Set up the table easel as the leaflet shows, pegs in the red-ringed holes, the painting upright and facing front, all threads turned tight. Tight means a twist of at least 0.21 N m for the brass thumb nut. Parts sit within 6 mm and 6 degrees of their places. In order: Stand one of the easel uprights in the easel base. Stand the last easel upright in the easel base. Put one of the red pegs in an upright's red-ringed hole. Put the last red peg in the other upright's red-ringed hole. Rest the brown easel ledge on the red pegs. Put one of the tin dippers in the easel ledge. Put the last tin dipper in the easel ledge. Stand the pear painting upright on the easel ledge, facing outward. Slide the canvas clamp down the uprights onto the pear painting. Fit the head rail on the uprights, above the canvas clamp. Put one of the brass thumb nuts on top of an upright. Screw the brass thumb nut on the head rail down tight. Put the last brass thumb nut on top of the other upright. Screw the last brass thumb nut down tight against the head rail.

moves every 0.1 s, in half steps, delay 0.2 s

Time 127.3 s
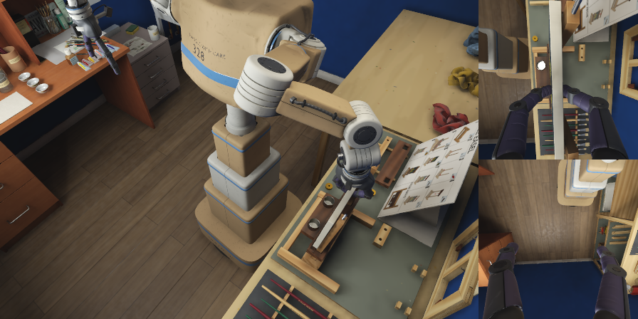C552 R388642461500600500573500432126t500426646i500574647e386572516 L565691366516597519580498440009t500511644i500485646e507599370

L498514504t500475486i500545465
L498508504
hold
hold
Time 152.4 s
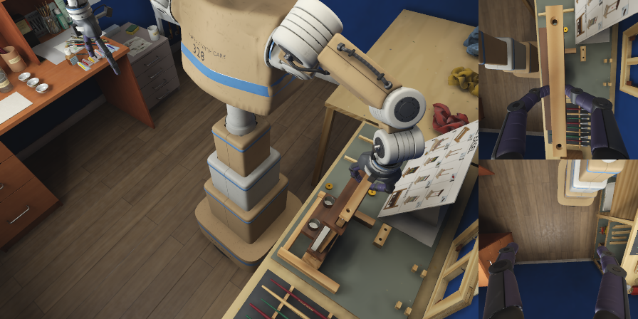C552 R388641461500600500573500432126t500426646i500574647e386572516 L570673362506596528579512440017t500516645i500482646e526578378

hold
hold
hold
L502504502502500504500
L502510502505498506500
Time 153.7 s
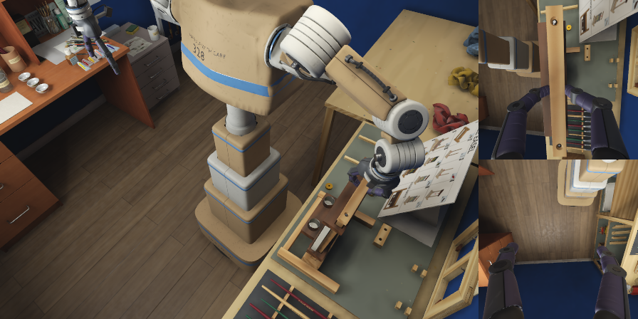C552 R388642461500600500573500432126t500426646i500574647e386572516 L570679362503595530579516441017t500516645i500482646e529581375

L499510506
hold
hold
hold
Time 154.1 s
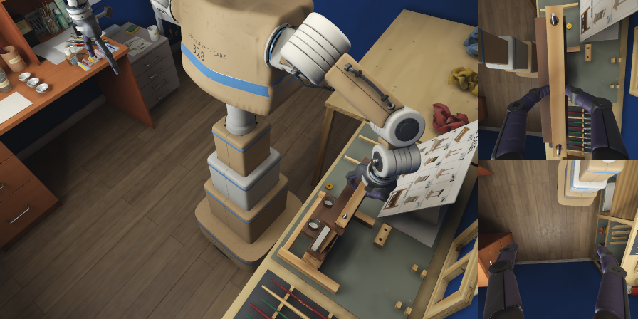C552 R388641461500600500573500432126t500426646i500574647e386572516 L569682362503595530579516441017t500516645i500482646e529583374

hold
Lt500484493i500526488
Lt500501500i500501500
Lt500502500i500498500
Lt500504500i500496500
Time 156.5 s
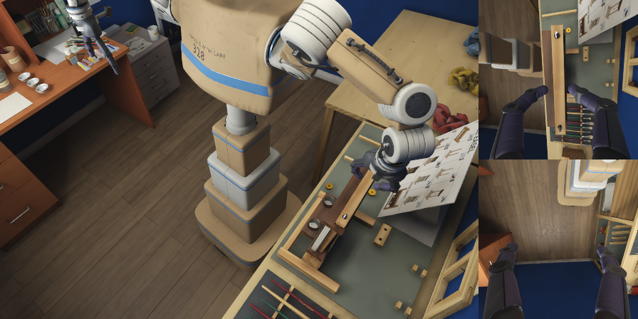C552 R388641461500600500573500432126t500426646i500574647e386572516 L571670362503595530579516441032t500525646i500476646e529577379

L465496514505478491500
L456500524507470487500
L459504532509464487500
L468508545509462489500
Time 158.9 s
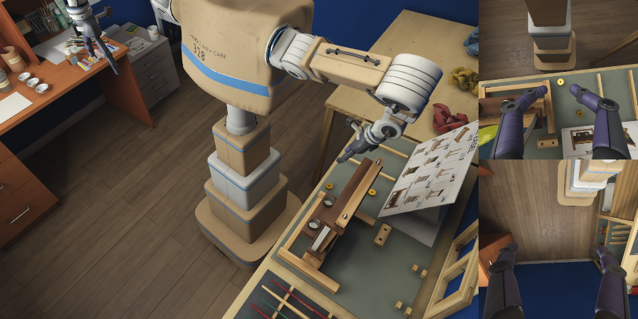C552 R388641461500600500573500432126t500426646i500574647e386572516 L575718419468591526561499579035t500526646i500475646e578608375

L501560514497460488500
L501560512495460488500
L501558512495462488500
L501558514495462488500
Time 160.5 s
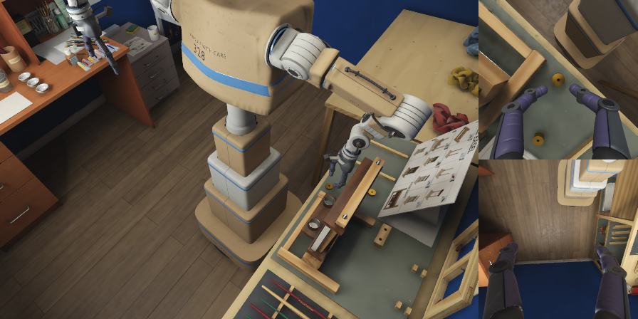C552 R388642461500600500573500432126t500426646i500574647e386572515 L575759424479598497486500599035t500526646i500475646e594647393

hold
L498506502500510500500
L496514502500520500500
L496522500500528500500
L496524500500530500500
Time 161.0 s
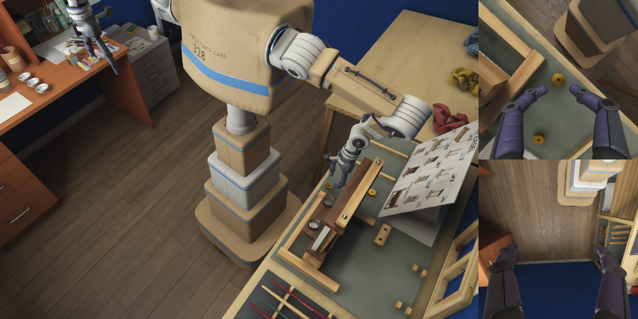C552 R388641461500600500573500432126t500426646i500574647e386572515 L575760424480598498491500600035t500526646i500475646e594648393

L494526501500524500500
L492526503502516500500e501514510
L492526503
L496524504500502500500t500494500i500505500
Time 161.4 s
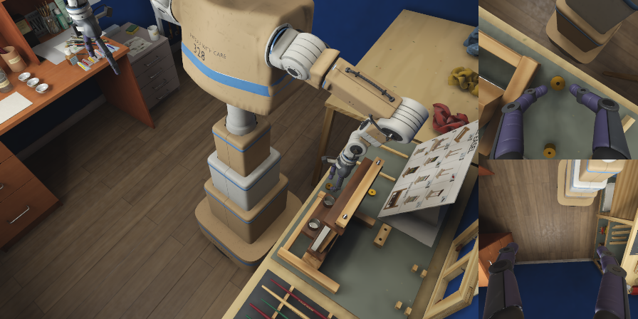C552 R388641461500600500573500432126t500426646i500574647e386572515 L574766423479598502509500600035t500526646i500475646e593650393

L496514502t500498500i500502500
Lt500495499i500507499
Lt500495500i500504500
Lt500496500
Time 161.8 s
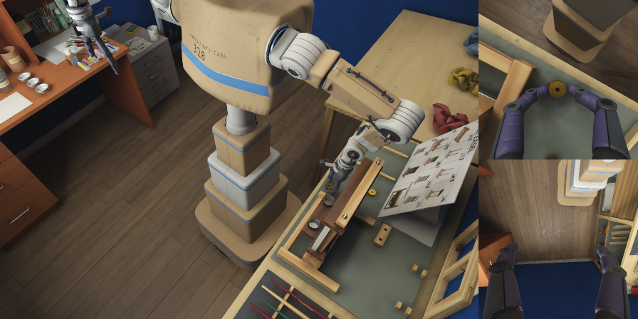C552 R388641461500600500573500432126t500426646i500574647e386572515 L573770424479598502511500599029t500523646i500477646e593653395

Lt500496501i500503501
Lt500499499i500504499
Lt500494498i500510497
Lt500490496i500516494
hold
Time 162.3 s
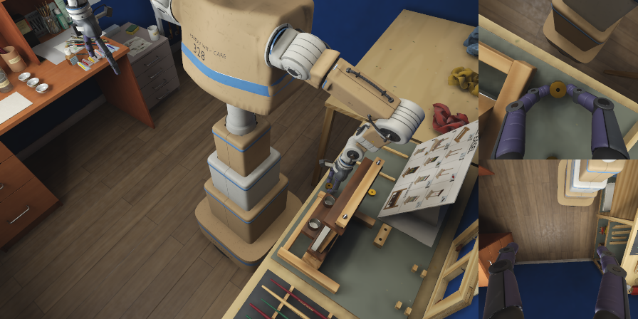C552 R388642461500600500573500432126t500426646i500574647e386572515 L573770424479598502511500599024t500520646i500480647e593653395

Lt500489496i500515494
Lt500491497i500512496
L500498500t500494499i500507498
Lt500495499i500506499
hold
Lt500494498i500508497
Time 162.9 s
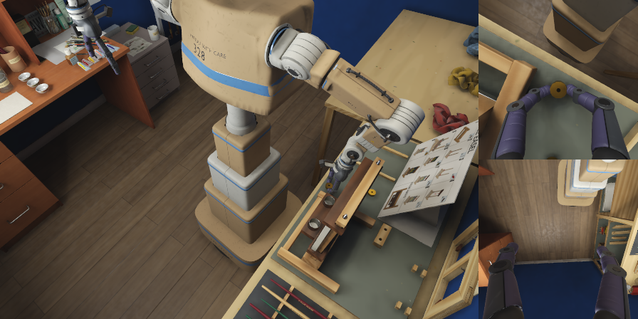C552 R388641461500600500573500432126t500426646i500574647e386572515 L573770423479598502511500599022t500520646i500482646e593653395

Lt500493498i500510497
L500488502t500491497i500512496
L500466500t500492497i500510496
L484444498500504504500t500493498i500509497
L459428492501508508500t500495499i500506498
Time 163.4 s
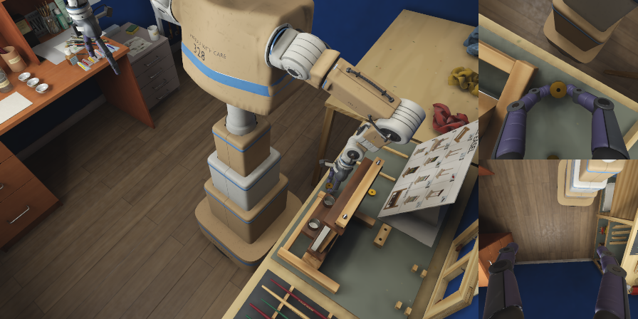C552 R388641461500600500573500432126t500426646i500574647e386572515 L573767423479598502511500599021t500520646i500482646e593651394

L439420488501510510500t500495498i500508497
L428414485501510512500t500493498i500510497
L432410479501512512500t500492497i500512496
L441408474503514512500t500491497i500513495
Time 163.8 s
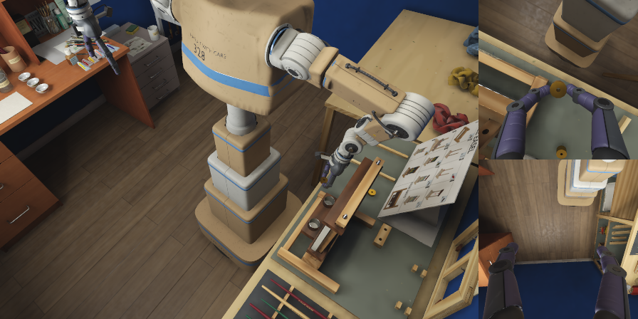C552 R388642461500600500573500432126t500426646i500574647e386572515 L562752420474596505517500599022t500520646i500481646e592639387

L452406467505518510500t500490496i500515494e461406456
L464402457507520505500t500489496i500516494e443388453
L479402452508522503500e430372461
L493402446508522501500e413366470
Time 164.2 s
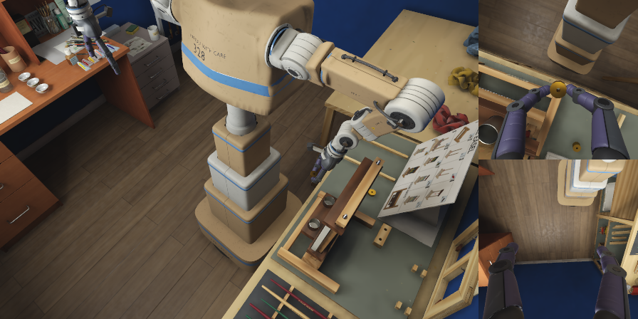C552 R388641461500600500573500432126t500426646i500574647e386572515 L551733413470595511529498596021t500519646i500482646e584619378

L500404444508522499500e393374478
L504404441508524497500
L504406439508524497500
L506406437508524499500
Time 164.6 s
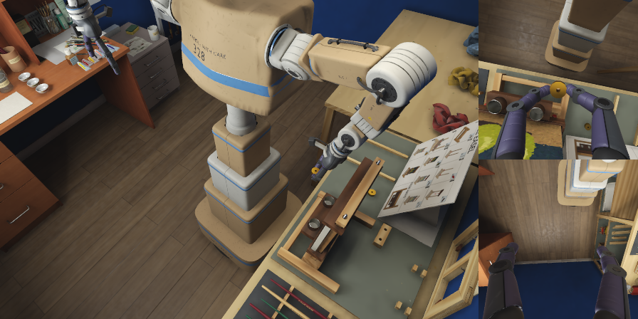C552 R388641461500600500573500432126t500426646i500574647e386572516 L551713402473594521544493590021t500519646i500482646e564593373

L510410435506522499500
L511412429504520500500
L512416420500518500500e442460528
L512420416498516502500
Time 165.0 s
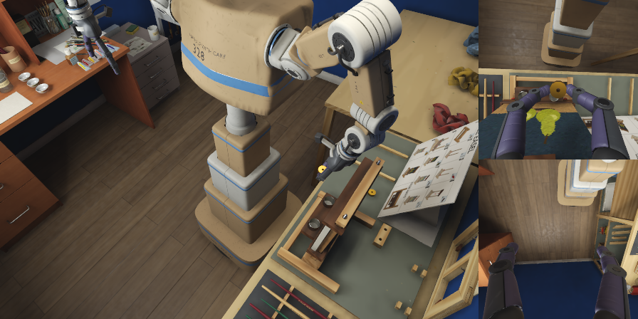C552 R388641461500600500573500432126t500426646i500574647e386572516 L552695388478593529557488581021t500519646i500482646e547576380

L514428414498514504500
L517432408496514504500
L519438406492512505500
L519442406491508507500
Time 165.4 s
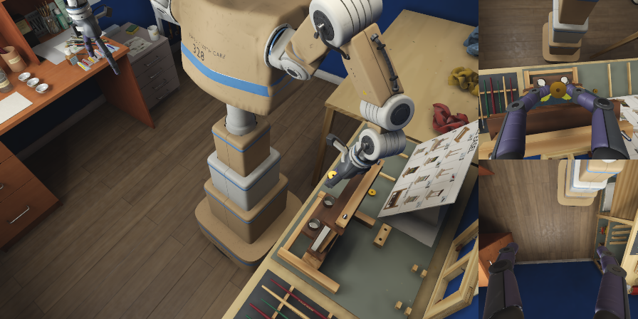C552 R388642461500600500573500432126t500426646i500574647e386572516 L554681373480593531565489575021t500519646i500482646e542572384

L517446406491508507500
L519448406491508507500
L515458410491506507500
L510474423490506505500
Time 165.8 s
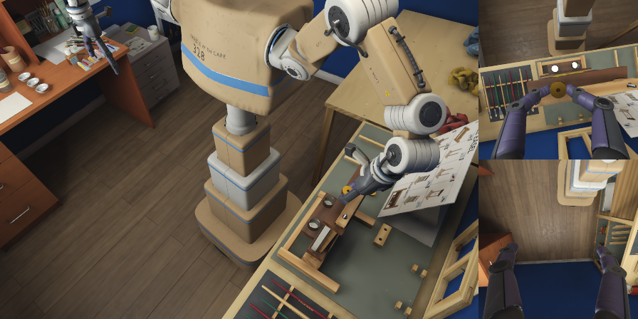C552 R388641461500600500573500432126t500426646i500574647e386572516 L558669350478594527571497570021t500519646i500482646e551573384

L505494447492504503500
L498512480
L494516501t500491497i500513496
Lt500495498i500508497
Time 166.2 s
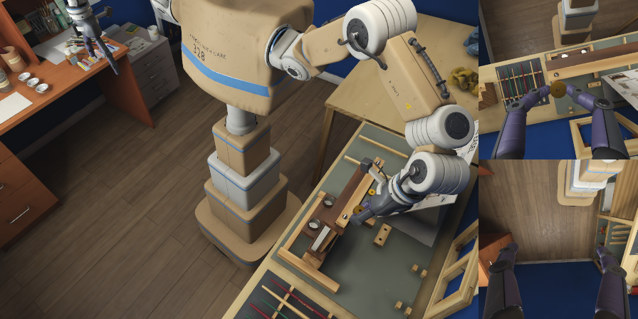C552 R388641461500600500573500432126t500426646i500574647e386572516 L560668338477594523573501568021t500519646i500482646e556579380

Lt500496499i500506498
hold
hold
hold
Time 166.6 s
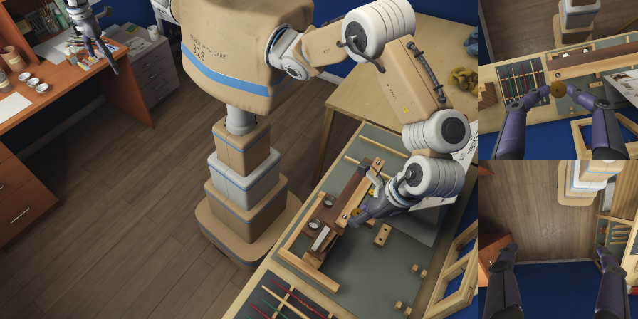C552 R388641461500600500573500432126t500426646i500574647e386572516 L559669339477594523573502568022t500520646i500481646e556579380

hold
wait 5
L495502511500500502500
L488508517502500504500
L486512519502500504500
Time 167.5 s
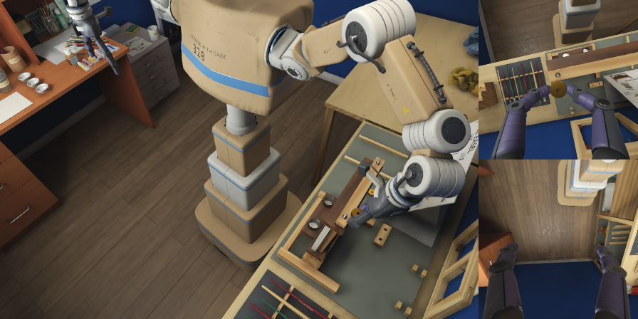C552 R388641461500600500573500432126t500426646i500574647e386572516 L559669339476594523573502568022t500520646i500481646e556579380

L486512518502500504500
L489512515502500502500
L493512513
L495512509
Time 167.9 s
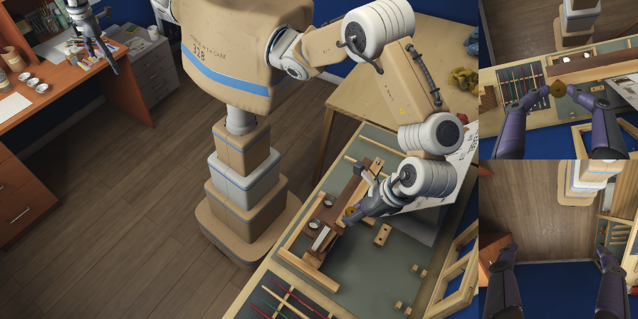C552 R388641461500600500573500432126t500426646i500574647e386572516 L556672342474593525573502568022t500520646i500481646e555579380

L496510504
hold
L500500504
hold
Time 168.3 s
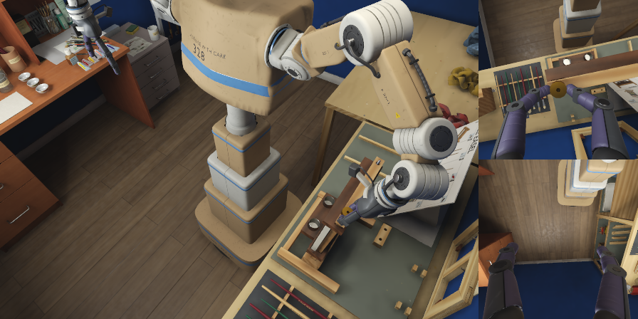C552 R388641461500600500573500432126t500426646i500574647e386572516 L555675343474593525573502568022t500520646i500481646e555580379

hold
hold
L500500504
L500504504498500498500
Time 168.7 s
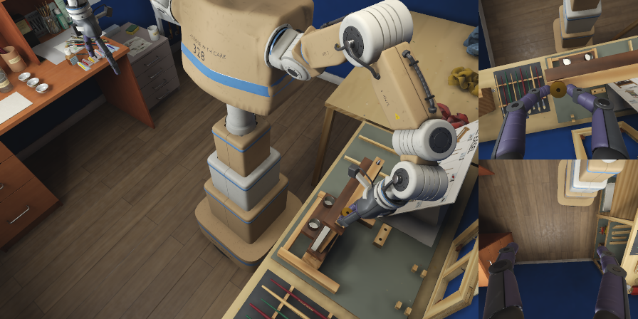C552 R388641461500600500573500432126t500426646i500574647e386572516 L555675343474593525573502568022t500520646i500481646e555580379

L500504504
hold
hold
hold
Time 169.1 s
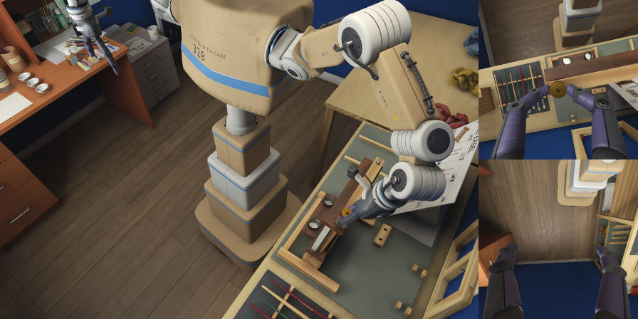C552 R388641461500600500573500432126t500426646i500574647e386572516 L555676343475594524573502568022t500520646i500481646e554580379

hold
L498496504493500495500t500494498i500508498
L498496504487500489500
L497496506480500484500
L495496507478500482500
L497496506480500482500
